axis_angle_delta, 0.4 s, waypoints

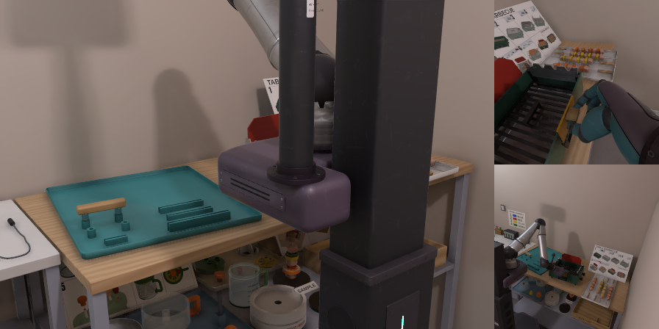R 333 -331 148, 65 9 -75, 7 -100 -7, 11, tips 14 29 124, 15 65 125, 7 45 63, -10 43 56, -22 42 51. Base. Camera -650 666 520, 78 -56 -29, -59 -81 -1

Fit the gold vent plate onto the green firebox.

position: 0.4 0.0 -0.4; rotation: 0.89 -0.46 -0.01 1.1; gripper: 0.0; thumb: 0.5 2.7 -1.0; index: 0.4 -2.7 -1.1; middle: 0.0 0.0 0.0; ring: 0.0 0.0 0.0; little: 0.0 0.0 0.0
base: 0.0 0.0 0.0
